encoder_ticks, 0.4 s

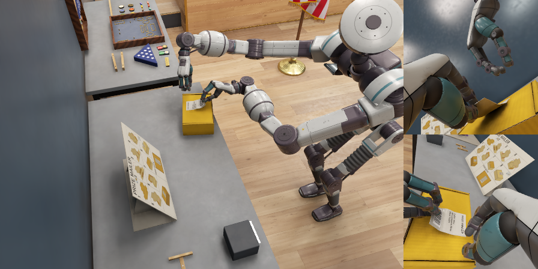R joints 95 45 -36 64 90 -90 -44, 856 -412 163, -11 8 -99, 55 83 1, 15, tips 21 40 154, 30 76 154, 5 76 155. L joints 93 -7 -87 83 -31 -94 81, 791 -315 132, 82 15 -56, -57 4 -82, 0, tips 21 -47 152, 29 -62 154, 5 -65 154. Torso joints 378. Base. Camera 1151 1023 1303, -17 -67 -72, -96 27 -2
3125,2561,1639,2775,3068,1020,1550,15,21,40,154,30,76,154,5,76,155,3111,1971,1058,2994,1691,981,2966,0,21,-47,152,29,-62,154,5,-65,154,378,0,0,2048

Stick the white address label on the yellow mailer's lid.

3089,2532,1618,2836,3051,1073,1603,15,21,40,154,30,76,154,5,77,155,3094,1973,1063,3007,1712,973,2950,0,23,-56,149,29,-55,151,6,-62,152,378,0,0,2048
